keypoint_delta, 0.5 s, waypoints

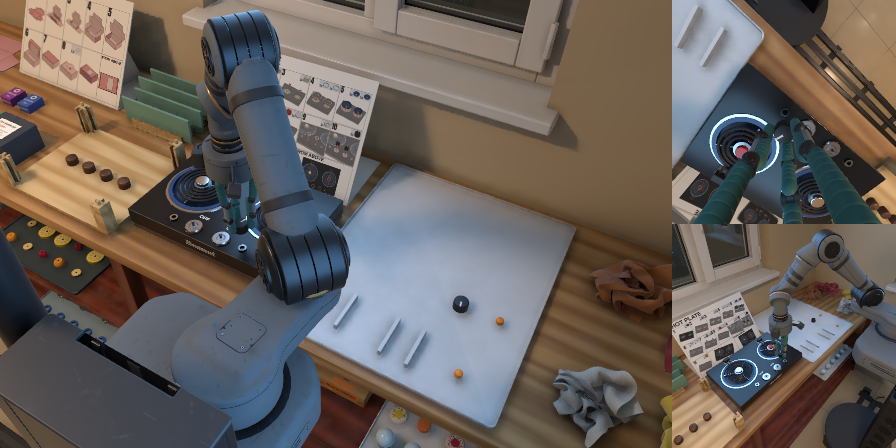R -192 856 875, -1 100 0, -60 -1 -80, 30. Base. Camera 982, 0 70 71, 100 -1 0

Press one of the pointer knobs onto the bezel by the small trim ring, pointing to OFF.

R456508510484501498516501501 B500499500
